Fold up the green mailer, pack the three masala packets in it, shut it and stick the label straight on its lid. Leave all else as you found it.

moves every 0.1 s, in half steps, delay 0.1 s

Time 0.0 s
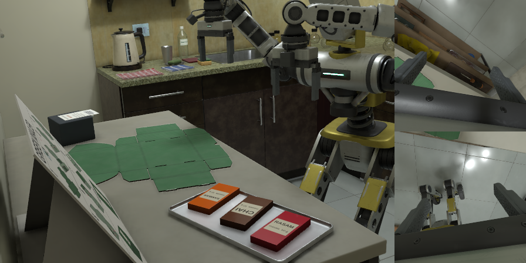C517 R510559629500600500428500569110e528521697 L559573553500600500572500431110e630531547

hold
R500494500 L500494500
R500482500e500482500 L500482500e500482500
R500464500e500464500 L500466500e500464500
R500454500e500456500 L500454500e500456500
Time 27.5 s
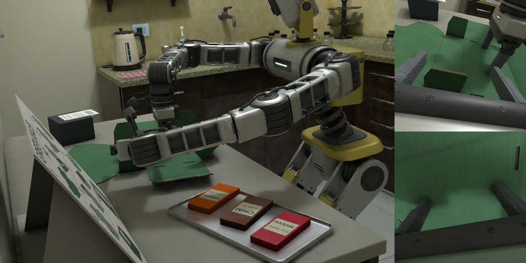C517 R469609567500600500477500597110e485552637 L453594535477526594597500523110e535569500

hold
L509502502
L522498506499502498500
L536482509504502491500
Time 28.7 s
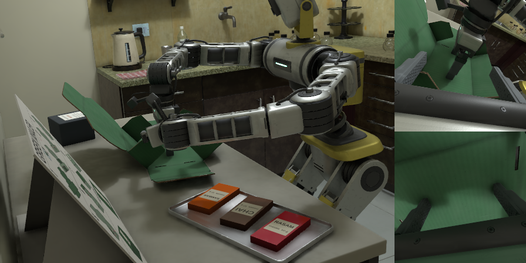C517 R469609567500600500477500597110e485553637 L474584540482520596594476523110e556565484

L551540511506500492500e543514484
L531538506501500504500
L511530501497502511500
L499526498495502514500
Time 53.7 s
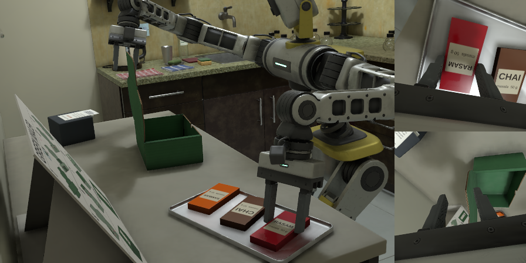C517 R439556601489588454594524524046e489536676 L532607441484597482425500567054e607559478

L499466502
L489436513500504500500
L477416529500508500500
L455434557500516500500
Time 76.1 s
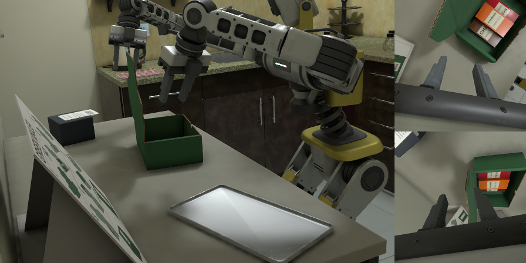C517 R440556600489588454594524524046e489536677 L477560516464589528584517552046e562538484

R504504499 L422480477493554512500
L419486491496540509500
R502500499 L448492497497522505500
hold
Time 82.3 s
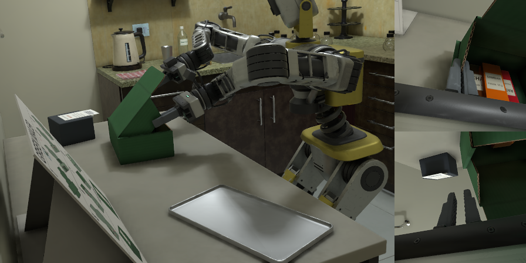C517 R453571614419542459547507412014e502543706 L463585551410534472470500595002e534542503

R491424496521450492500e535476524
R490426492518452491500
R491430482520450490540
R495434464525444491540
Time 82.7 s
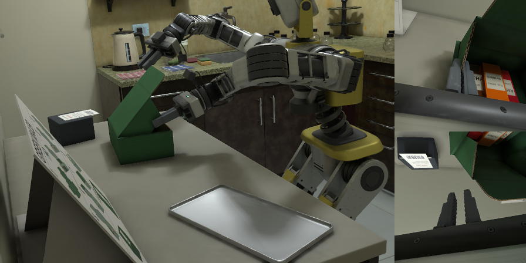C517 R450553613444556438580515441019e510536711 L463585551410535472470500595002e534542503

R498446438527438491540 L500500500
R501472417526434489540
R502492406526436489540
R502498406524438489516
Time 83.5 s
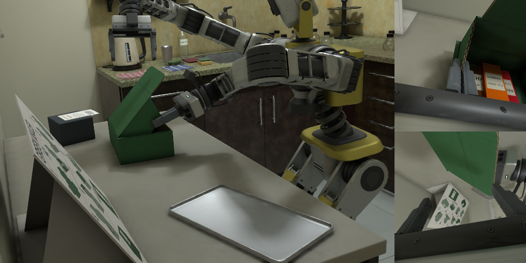C517 R451546576510581443596507527104e489527658 L463585551411535472470500595002e534542503

R508552446
R503534474
R500510494
hold
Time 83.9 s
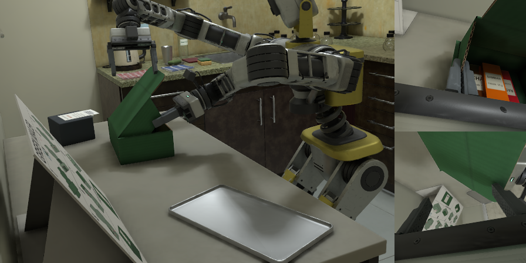C517 R452553568511582444596507529104e488530653 L463585551411535472470500595002e534542503

hold
R509512504501498496500e499498502
R519524507503496489500
R519530507505498486500
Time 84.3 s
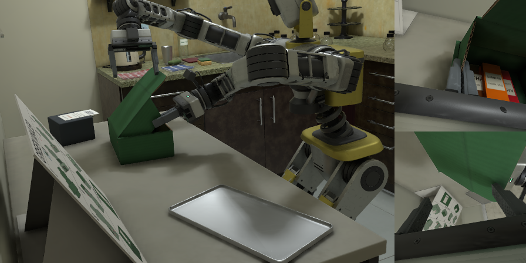C517 R453555569514582445595504530104e488529654 L463585551410534472470500595002e534542503

R517534508505498486500
R514538507505498486500
R510542506505498488500
R505544503505498488500
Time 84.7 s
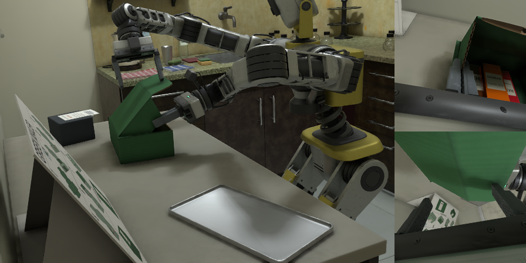C517 R456562570523581447595493530104e487533655 L463586552410533472471500596002e534542503

R502544501505500488500
R496544501507500488500
R492542500507498488500
R487542497505498488500
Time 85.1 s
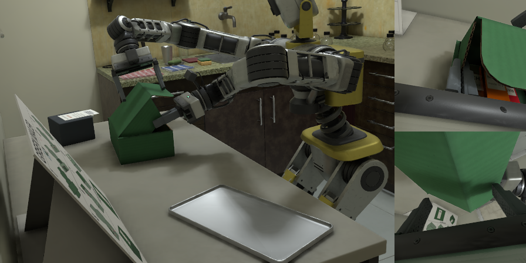C517 R456570570531581450594482530105e486537652 L463586552410534472470500596002e534542503

R482538496505500488500
R478534494506500490500
R478532494504500491487
R482524496
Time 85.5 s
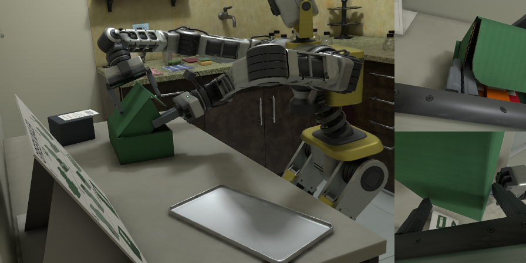C517 R453577569540579453591472530105e485543643 L463586551410534472470500595002e534542503

R489514497 L501498502502500501510
R494510500501500504500
hold
L501500502
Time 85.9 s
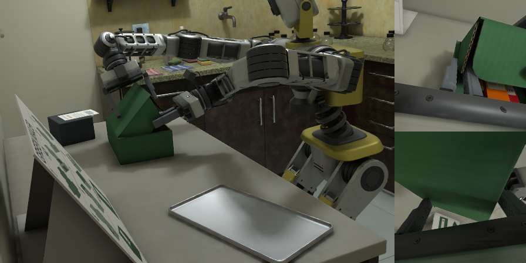C517 R451578568540579453591472529092e486545638 L463585551410534472470499595012e534542503

L504500501
L520500505e502494499
L537500507e502490501
L546502508
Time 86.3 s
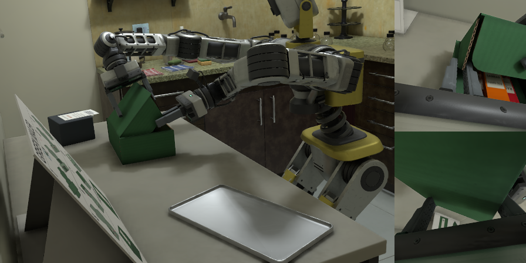C517 R451578568540579453591472530092e486545638 L466585552410534472470499595012e535542502

L547504504
L540500479
R500508500501500502497 L529494455
R502514499499500511497 L513494457
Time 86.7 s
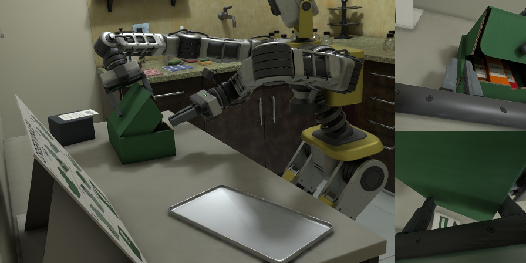C517 R451579568539579452592473530090e486545639 L476585548410534472470499595012e540541497

R507520502495500520500 L501494471e528490480
R507524504492502525500 L494494479e521490486
R507526504492502525500 L493492481
R505526503493500527500 L492494479
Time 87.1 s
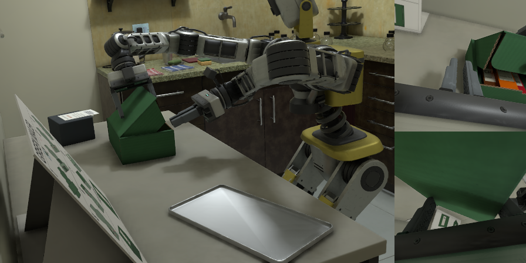C517 R453582569524581447595491530090e484544654 L476583543410534472470499595012e545540493

R505528503495500526500e503492549 L493494481
R505528503494500524500e503494543 L495494481
R503528503494500522500e504498538 L495494483
R503520503496500516500 L494496487
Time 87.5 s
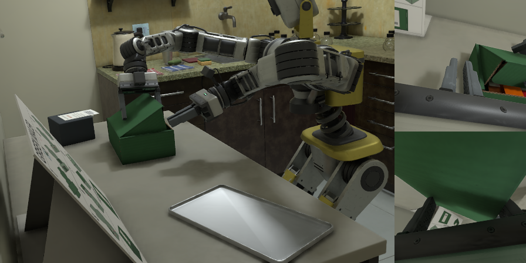C517 R454586569510581443595510530090e484542662 L475582539410534472470499595012e548540491

R501512502
hold
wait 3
L499502502
hold
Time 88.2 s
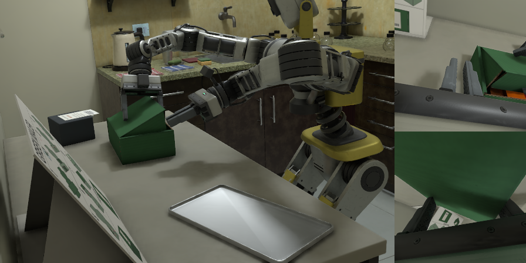C517 R454587569505581441594516530090e485542665 L474581538410534472470499595012e550540490

hold
hold
R510504508505498488520
R520504511509496479500
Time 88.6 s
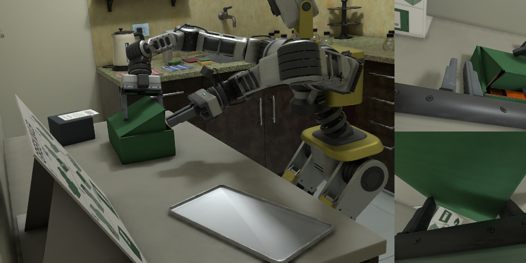C517 R455587570508581442594513531091e485542665 L474582538410534472470499595012e549540490

R517512510508496483500
R509518504
R507524502
R507530502
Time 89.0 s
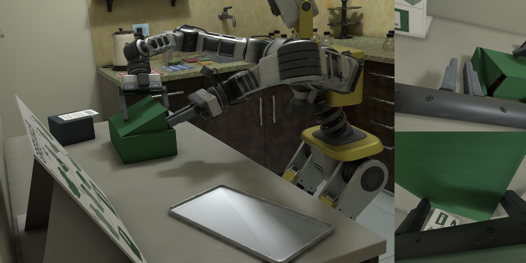C517 R457588571513582444594507532110e484542665 L474581538410534472470499595012e549540490

R504528501
R502526501
R502528501
R502528501
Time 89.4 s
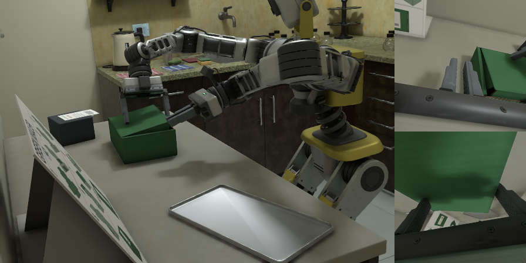C517 R457589571514581443594507532110e484544665 L475581538410534472470499595012e549540490

R502528501
hold
hold
R502526501506500492500
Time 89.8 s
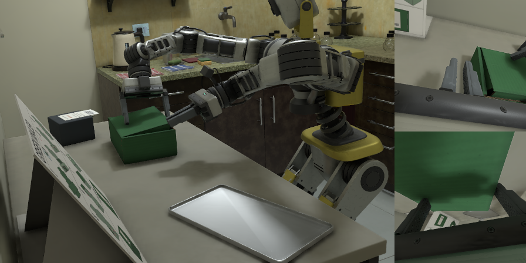C517 R457589571514581443594506532110e484544665 L475581538410534472470499595012e549540490

R502522501507500488500
R504518501509500487500
R504512501507500488500
R504512501506500490500
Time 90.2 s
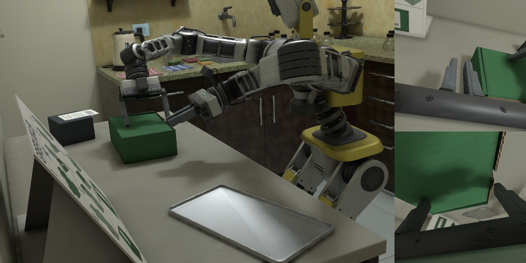C517 R457590571520582446595499532110e484545663 L474582538410534472470499595012e549540490

hold
hold
R504486501
R502458506505500495460 L500502500500500500488
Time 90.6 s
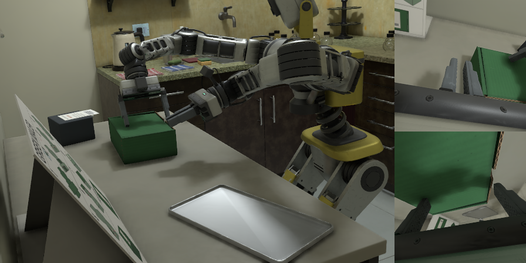C517 R457589571521582446595497532110e484545662 L474581538410534472470499595012e549540490

R491446529500504494460 L500500500
R482458557497508490460
R476472573493522475460
R476478575487538458462
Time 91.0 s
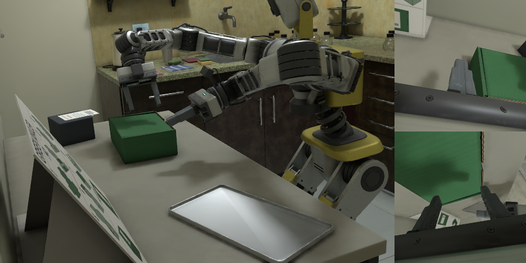C517 R454579582525578443596487524039e485543669 L474582538410534472470499595000e549540490

R474490575483544453500e511522574
R475498577483546451500 L498498501499500498500
R475502577485546450500 L489486505500506492500
R473502578485546450500 L476470512500510485500
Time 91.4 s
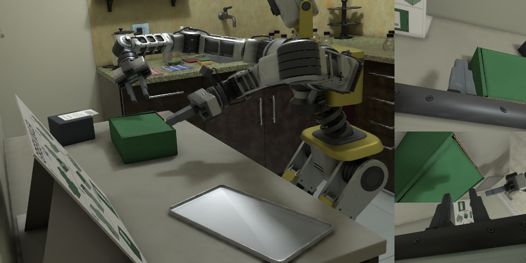C517 R449578596528562427590457498030e488547682 L474581539411535473471500596000e549539490

R473502576483546451500 L466470521503512481500
R470504574483546451500 L461478533503514479500
R459510563485546450500 L458486538503516479500e482470526
R445516550485546450500 L459490540503516479500
